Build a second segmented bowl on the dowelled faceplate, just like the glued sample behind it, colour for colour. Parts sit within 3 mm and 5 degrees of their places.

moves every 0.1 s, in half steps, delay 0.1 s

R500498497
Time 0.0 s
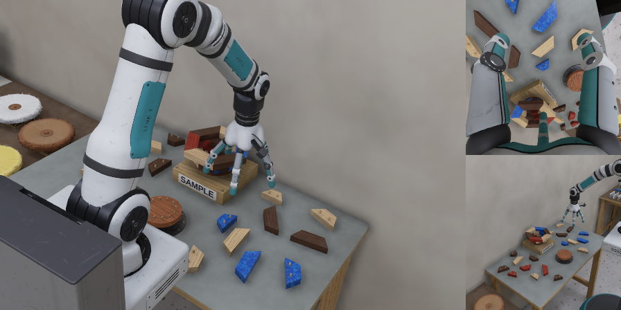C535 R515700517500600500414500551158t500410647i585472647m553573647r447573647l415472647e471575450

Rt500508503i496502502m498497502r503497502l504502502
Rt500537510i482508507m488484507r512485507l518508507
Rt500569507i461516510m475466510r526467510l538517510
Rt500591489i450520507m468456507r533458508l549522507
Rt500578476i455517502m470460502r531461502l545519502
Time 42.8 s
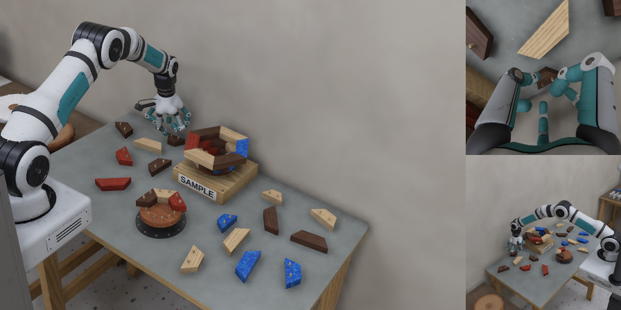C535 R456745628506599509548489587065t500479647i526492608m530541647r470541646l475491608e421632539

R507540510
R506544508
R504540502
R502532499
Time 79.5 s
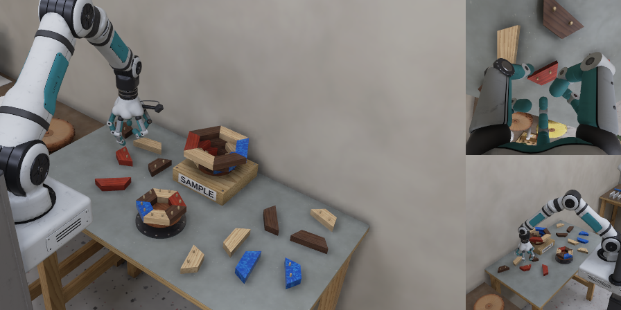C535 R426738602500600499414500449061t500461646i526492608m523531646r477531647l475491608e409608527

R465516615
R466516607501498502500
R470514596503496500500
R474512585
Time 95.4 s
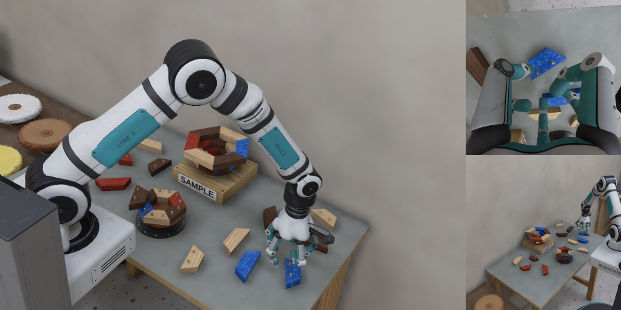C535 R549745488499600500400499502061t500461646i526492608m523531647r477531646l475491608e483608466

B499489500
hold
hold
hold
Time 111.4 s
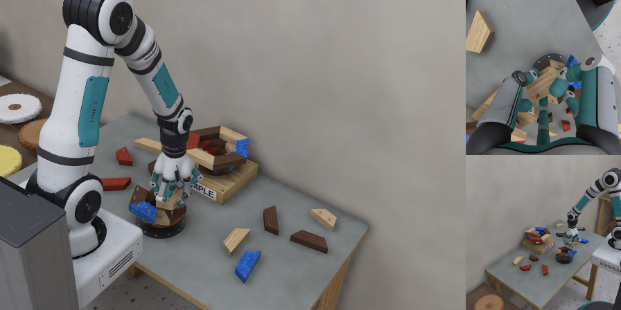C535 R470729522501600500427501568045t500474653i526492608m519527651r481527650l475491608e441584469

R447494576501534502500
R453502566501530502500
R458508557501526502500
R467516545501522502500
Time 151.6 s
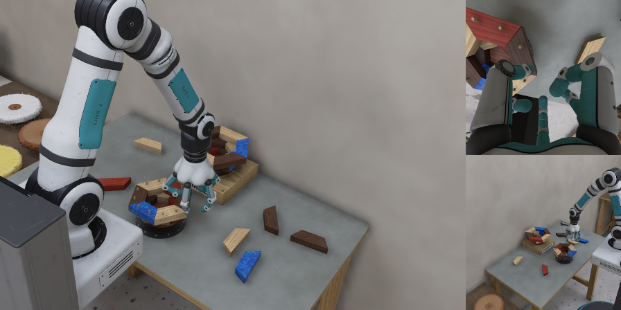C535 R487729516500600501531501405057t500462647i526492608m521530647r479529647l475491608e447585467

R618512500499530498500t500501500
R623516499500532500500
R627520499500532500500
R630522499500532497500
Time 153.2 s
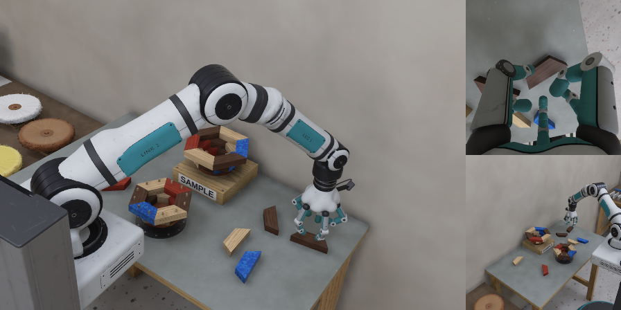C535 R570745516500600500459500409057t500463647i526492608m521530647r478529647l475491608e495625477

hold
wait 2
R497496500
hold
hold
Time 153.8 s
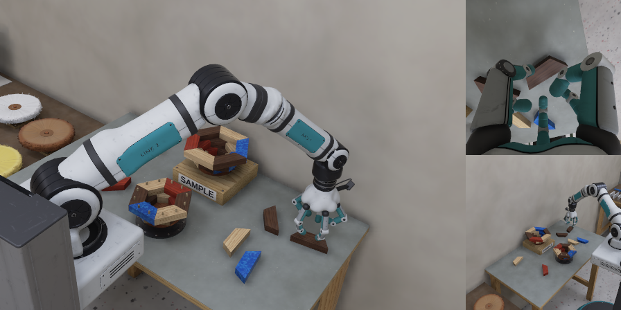C535 R570745516500600500459500409057t500463647i526492608m521530647r478529647l475491608e495625477

R497498500
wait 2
R496512498
R496528498
R497540500
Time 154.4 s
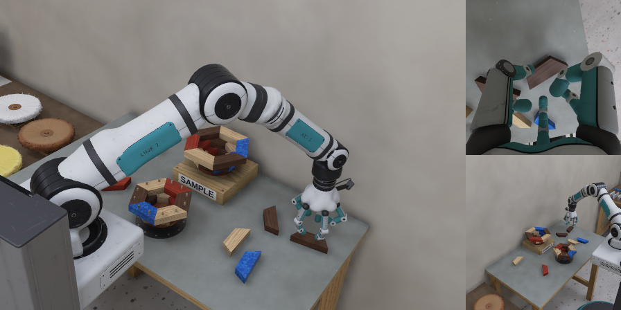C535 R570745516500600500459500409057t500463647i526492608m521530647r478529647l475491608e495625477

R498542501
R497540500
R499534498
R499518498
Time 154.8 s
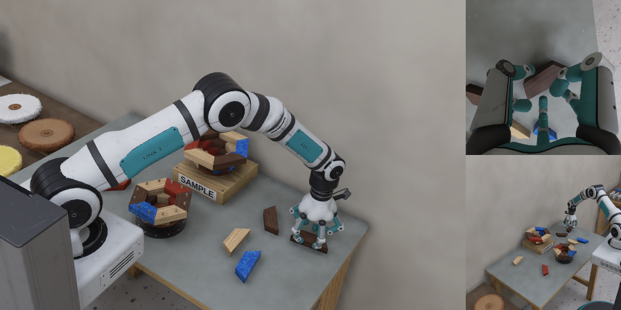C535 R570755517500600500459500409057t500463647i526492608m521530647r478529647l475491608e497630478

hold
hold
Rt500503501m499498501r502498501
hold
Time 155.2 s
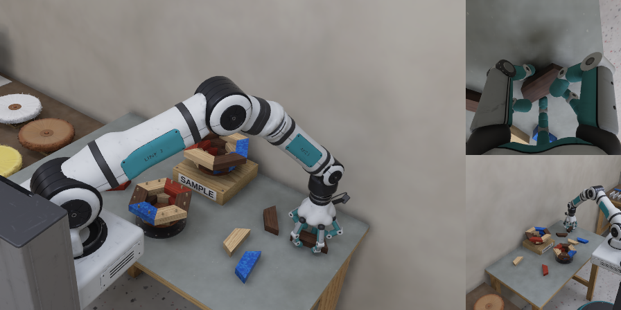C535 R570757517500600500459500409057t500463647i526492608m521530647r478529647l475491608e498632478

Rt500503501
Rt500503501m499498501r502498501
R499498498t500504501m499498501
Rr501498500
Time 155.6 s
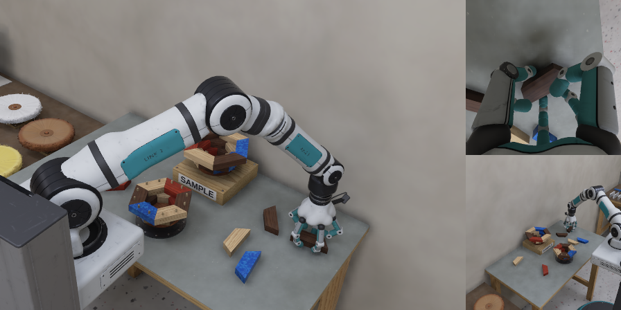C535 R570757517500600500459500409052t500467648i526492608m520528648r480527648l475491608e498632478

Rt500504501m499498500r501498500
Rt500504501m498498500r501498500
hold
Rt500504500m498498500r502498500
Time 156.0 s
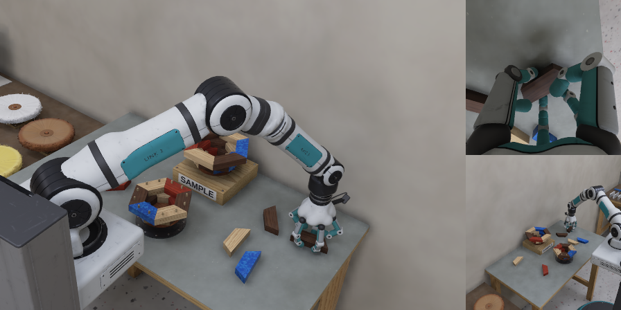C535 R570757516500600500459500409045t500471650i526492608m519526649r482525649l475491608e498632478

Rt500504500m499498500
Rt500504500m499498500
Rt500504500r501498500
R497490500t500504500m499498500
R497482500t500504500
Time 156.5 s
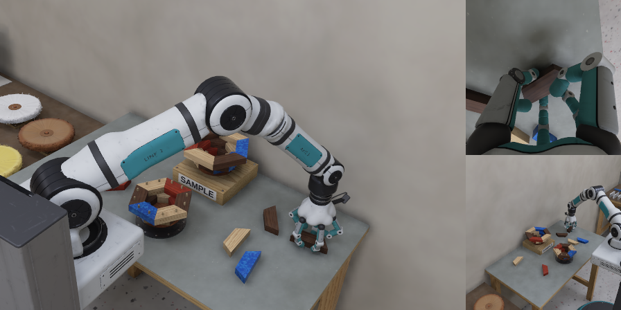C535 R570757517500600500459500409042t500474651i526492608m518525649r483525649l475491608e498632478

R499470498r501497500
R496460498500496500500t500504500
R489456498500484500500
R480458500500470500500
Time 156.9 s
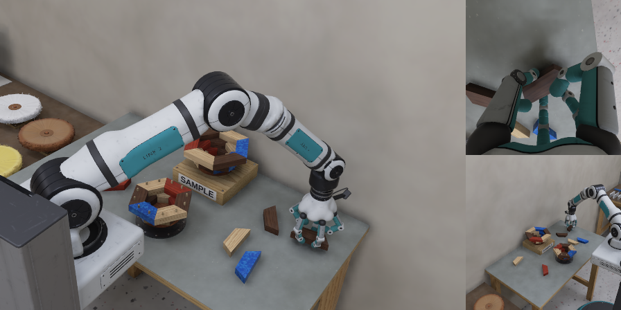C535 R570752516500600500460500408042t500474652i526492608m518525650r482525650l475491608e497628478

R468462501500452500500
R458464502500438500500
R450468500498426501500
R443468501498418501500
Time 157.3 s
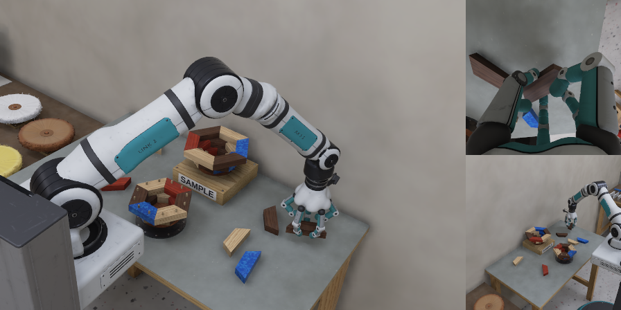C535 R565745517501600500485500401042t500474653i526492608m518525650r482525650l475491608e492620477

R436470501500410500500
R430472501501404502500
R424474500500400503500
R422476499500398500500
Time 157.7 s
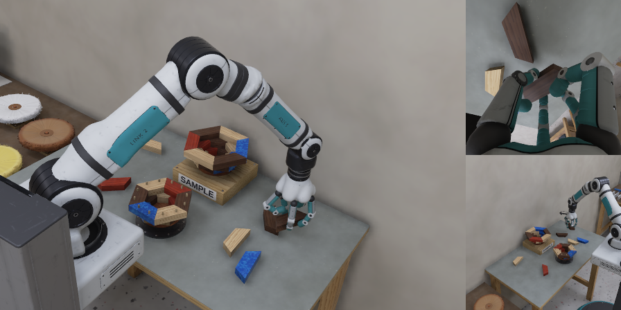C535 R551738517500600500554500416042t500474653i526492608m518525650r482525650l475491608e484610476

R416476501500396500500
R413478501500396500500
R411480502498396501500
R408480502498396501500
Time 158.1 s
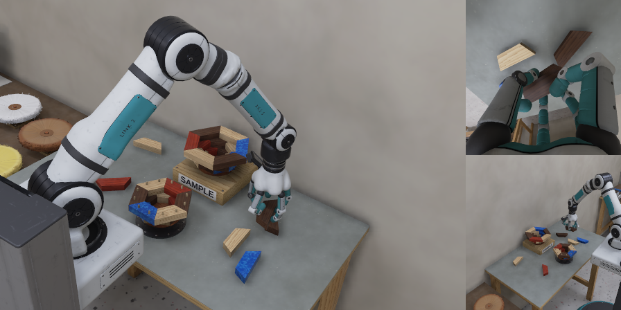C535 R533733518501600500597499476042t500474653i526492608m518525650r482525650l475491608e473600474

R407482500498396501500
R406482502501396502500
R404484500500396503500
R404486500500396500500
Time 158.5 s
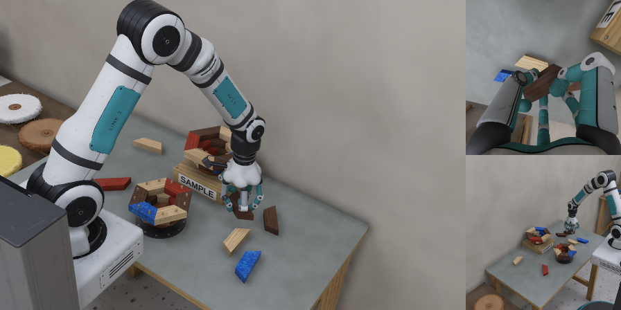C535 R513730519501600500586499551042t500474653i526492608m518525650r482525650l475491608e462592472

R406488502500396500500
R406488502498396501500
R406488502498396501500
R407490500500396503500
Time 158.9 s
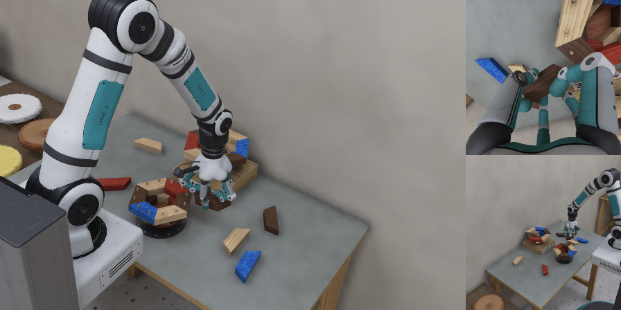C535 R493727519501600500527500596042t500474653i526492608m518525650r482525650l475491608e451586469

R410492501501396502500
R414492500501396502500
R416494499500396500500
R419496499498398501500
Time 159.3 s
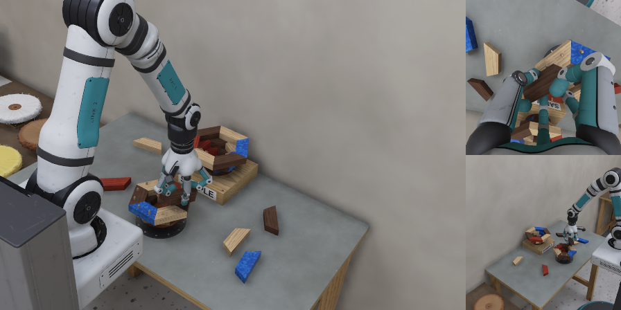C535 R474726520501600500452500588042t500474653i526492608m518525650r482525650l475491608e441583466

R424498500498400501500
R432500499500402503500
R437500500501406502500
R443502501501412502500
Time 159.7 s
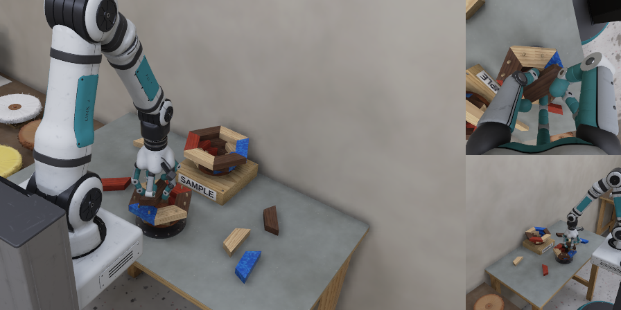C535 R457726520501600500405501532042t500474653i526492608m518525650r482525650l475491608e435581464

R449504499501422502500
R459506499501432502500
R468510497500446500500
R476512498500460500500
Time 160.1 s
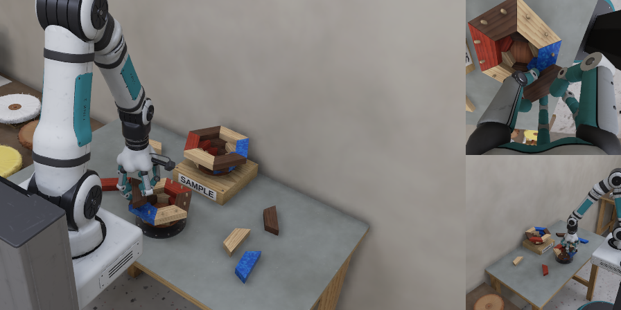C535 R446727521500600500403501474042t500474653i526492608m518525650r482525650l475491608e432581463

R486514498500478503500
R496516498500492503500
R502510499
hold
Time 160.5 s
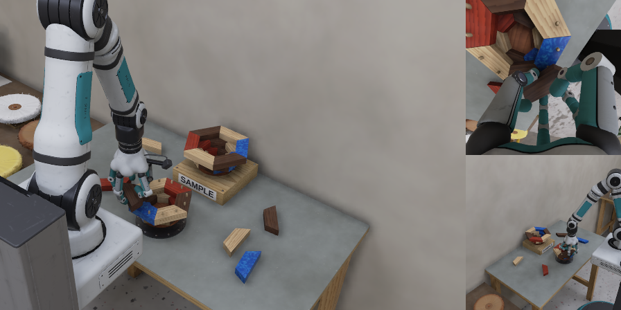C535 R442730521500600500410500456042t500474653i526492608m518525650r482525650l475491608e431582467

hold
hold
hold
R502500496
R505500496
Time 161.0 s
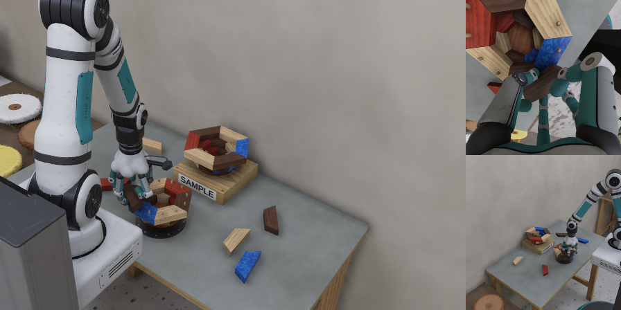C535 R443731521500600500410500456042t500474653i526492608m518525650r482525650l475491608e432582467

hold
hold
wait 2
R503500498502498499500
R503502498
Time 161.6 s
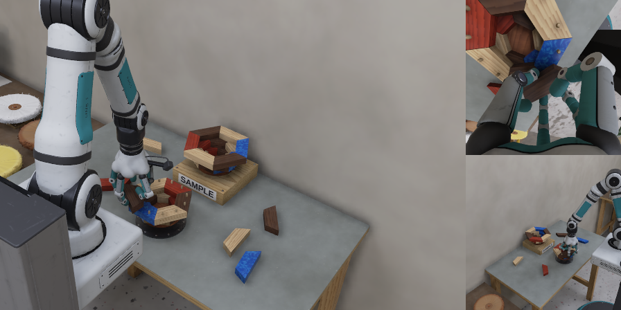C535 R443731521500600500410500456042t500474653i526492608m518525650r482525650l475491608e432582467

R502504499
R502506499
R500508497
hold
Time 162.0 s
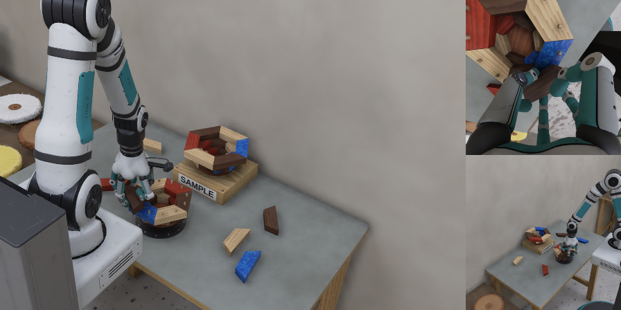C535 R443732521500600500411500455042t500474653i526492608m518525650r482525650l475491608e432582468

hold
hold
R502502499
R502506499
hold
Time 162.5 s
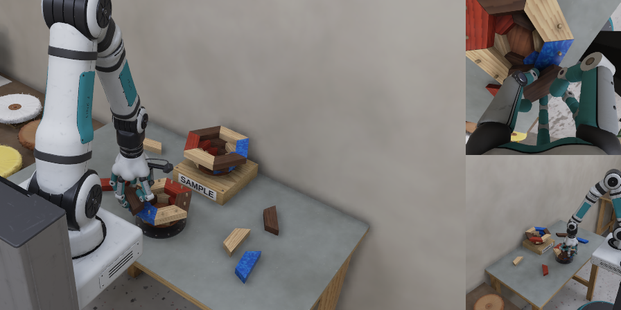C535 R443733521500600500411500455042t500474653i526492608m518525650r482525650l475491608e432583469

R500502497
hold
hold
hold
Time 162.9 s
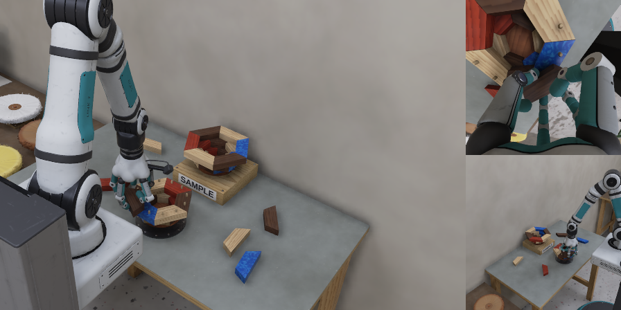C535 R443734521500600500411500455042t500474653i526492608m518525650r482525650l475491608e432583470

Rt500497500m502503500r498503500
hold
Rt500497500
Rt500497500r498502500
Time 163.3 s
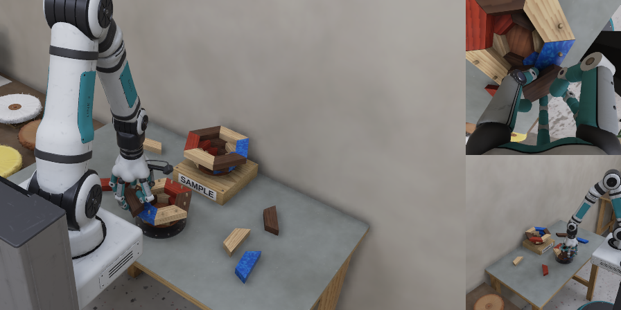C535 R443734521500600500411500455046t500472653i526492608m519527650r481527650l475491608e432583470

Rt500497499m502502499
Rt500497499r498502500
Rt500497499
Rt500497499m502502499
Rt500497499r498502499
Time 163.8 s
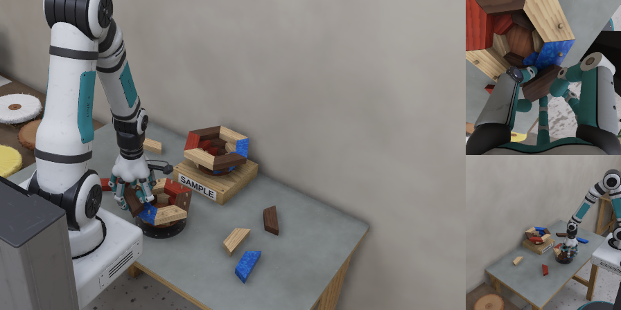C535 R443734521500600500411500455053t500468652i526492608m521529649r479529650l475491608e432583470

Rt500497499
Rt500497499m500500499
Rt500497499r499502499
Rt500499496m499499499r501499498
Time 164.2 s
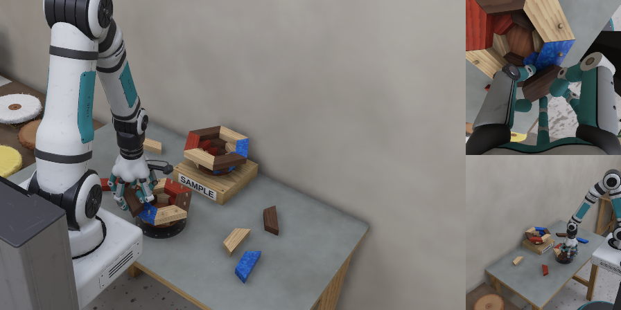C535 R443734521500600500411500455058t500465651i526492608m522531648r478531649l475491608e432583470

R500490497r501499498
R500480497r501498498
R500466497
R501458502
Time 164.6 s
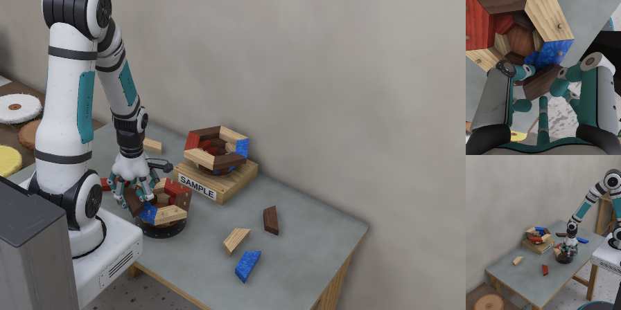C535 R443733521500600501411500455057t500464647i526492608m521530647r478530647l475491608e432582468

R501462514500496500500
R499472536498492501500
R498484557498488501500
R497494572500486500500
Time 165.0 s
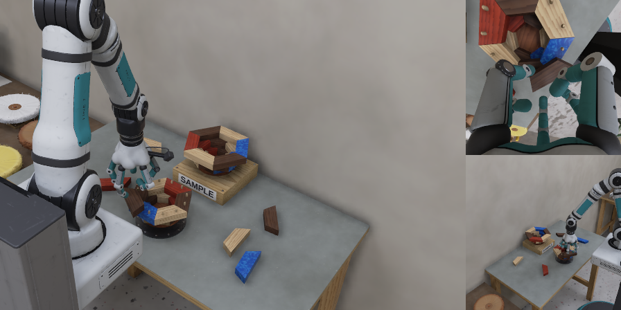C535 R443725523500600501412501453057t500464646i526492608m521530647r479529647l475491608e431581464

R497502585500482500500
R498508597500480500500
R498514607500478500500
R496518614503476500500
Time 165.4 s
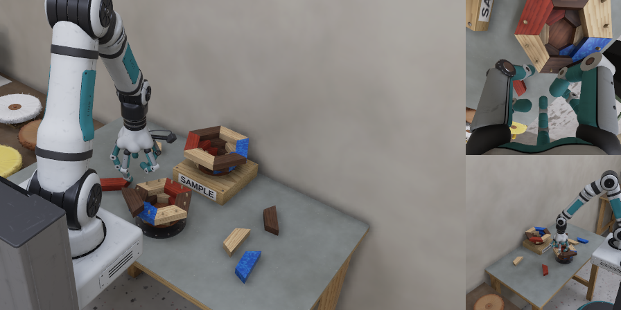C535 R442725543500600499419500442057t500464646i526492608m521530647r479529647l475491608e432586476

R495522619503476500500
R495526622503474500500
R495528625502474499500
R495530625502474499500
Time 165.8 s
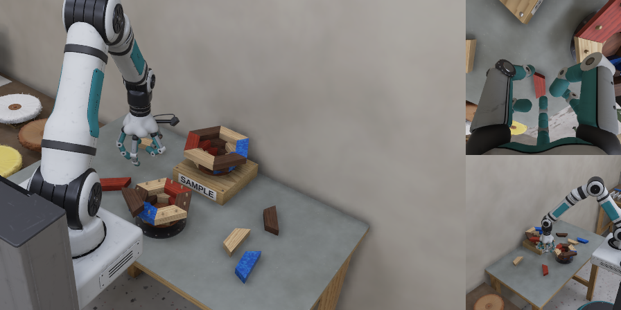C535 R442729565500600499429500430057t500464646i526492608m521530647r479529647l475491608e433597495

R495530619501476502500
R496530614501476502500
R495528609503478500500
R496528604504478499500
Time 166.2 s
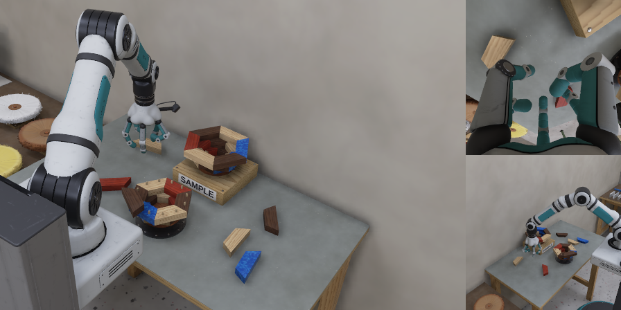C535 R440737595500600499445499416057t500464646i526492608m521530647r479529647l475491608e433615512

R496524591503480500500
R498522577503484500500
R499516561503488500500
R500512546503490500500
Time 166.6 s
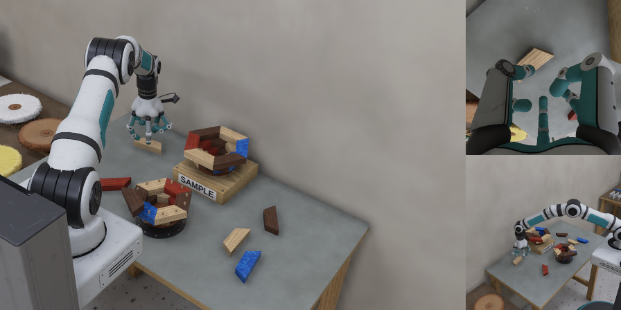C535 R440742613500600499457499410057t500464646i526492608m521530647r479529647l475491608e432636523

R501504524
R499500506
hold
hold
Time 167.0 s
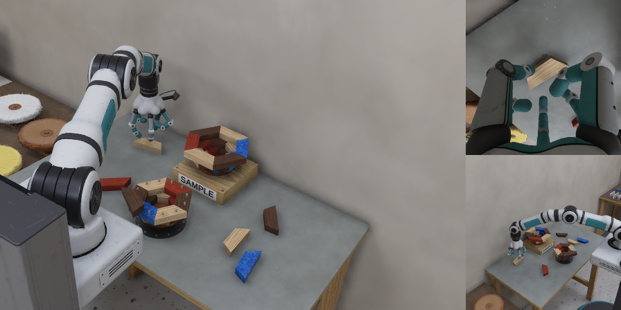C535 R439745622500600500462500408057t500464646i526492608m521530647r479529647l475491608e432645526

hold
hold
R502512496
R502528496
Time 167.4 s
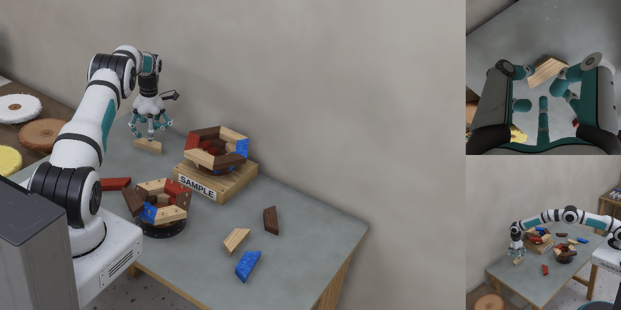C535 R439745622500600500462500408057t500464646i526492608m521530647r479529647l475491608e432645526

R502540496
R500542497
R500540497
R500532497
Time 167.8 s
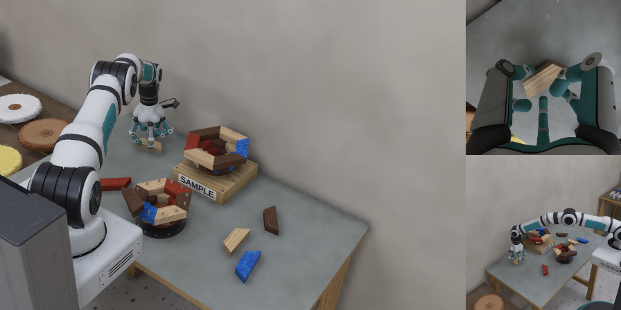C535 R439754622500600500462500408057t500464646i526492608m521530647r479529647l475491608e433650527

R500516497
hold
hold
hold
hold
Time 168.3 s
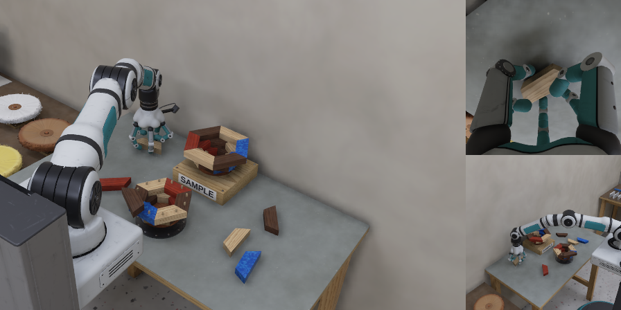C535 R439757622500600500462500408057t500464646i526492608m521530647r479529647l475491608e433653528

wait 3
Rt500503501m499498501r502498501
hold
Rt500503501
Rt500503501m499498501r501498501
Rt500504501m499498501r501498501
hold
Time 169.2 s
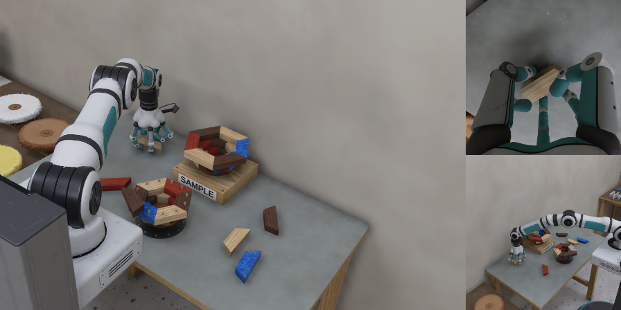C535 R439757622500600500462500408051t500467648i526492608m520528648r480527648l475491608e433653528

Rt500504501m498498500r501498500
Rt500504501m498498500r501498500
Rr502498500
Rt500504500m499498500
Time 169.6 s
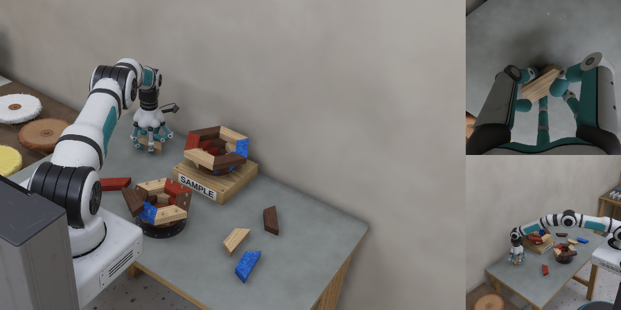C535 R439757622500600500462500408045t500472649i526492608m519526649r481525648l475491608e433653528

Rt500504500m499498500r502498500
Rt500504500
R500496497t500504500
R500490497t500504500m499498500r500497500
R499480496t500504500
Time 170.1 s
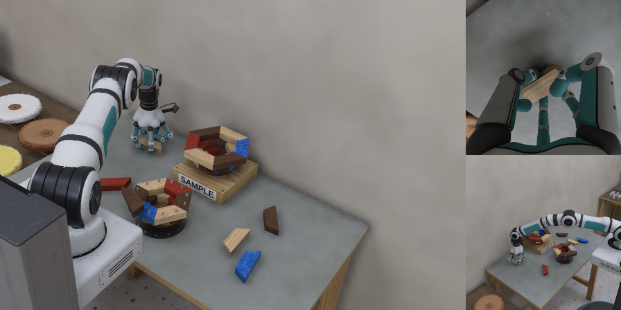C535 R439757622500600500462500408042t500474651i526492608m518525649r482525649l475491608e433653528

R499468496
R501458494500502500500r501497500
R502452476500514500500
R502450453500526500500
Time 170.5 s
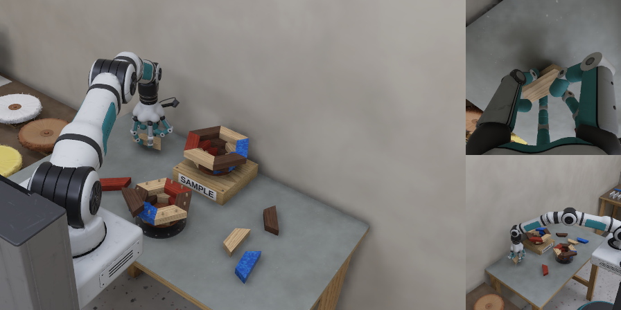C535 R439750621500600500460500408042t500474652i526492608m518525650r482525650l475491608e432649527

R503448432500540500500
R504448416500552500500
R503450402498562501500
R503450392498568501500
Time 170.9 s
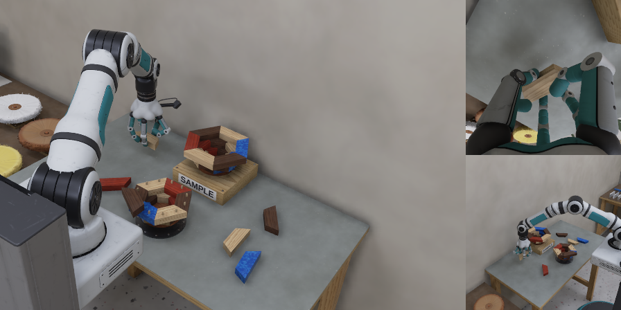C535 R440742609500600501437501422042t500474652i526492608m518525650r482525650l475491608e432627520

R503452382498574501500
R504454376497578500500
R505458375497580500500
R505462375498578501500
